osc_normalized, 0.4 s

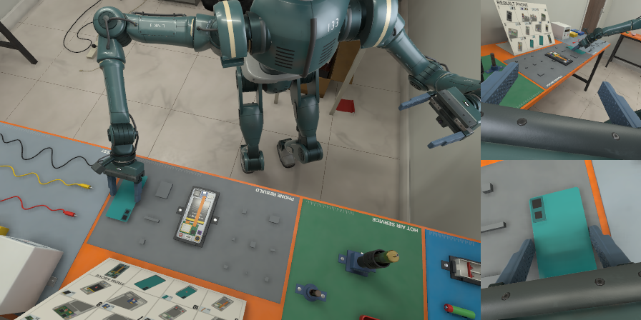R 379 -620 21, 57 -27 -77, -43 -90 0, 75. L 424 201 260, 13 -98 -12, -99 -13 -3, 110. Base. Camera 701 -282 797, -44 5 -90, 17 98 -2

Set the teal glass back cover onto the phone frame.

[0.065, 0.145, 0.109, 0.000, 0.000, 0.000, -0.30, 0.000, 0.000, 0.000, 0.000, 0.000, 0.000, -1.00, 0.000, 0.000, 0.000]
